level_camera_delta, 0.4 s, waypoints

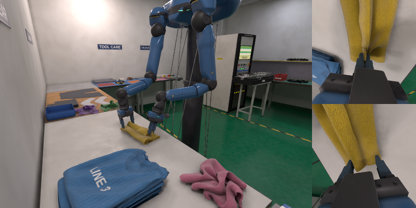R -198 457 1014, 11 99 10, -79 15 -60, 66. L -34 447 873, -30 93 -23, 81 38 44, 7. Base. Camera 1278, 0 29 96, 100 1 0

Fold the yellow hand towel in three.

R510498506502500496513 L501501501496500505499 B500500500
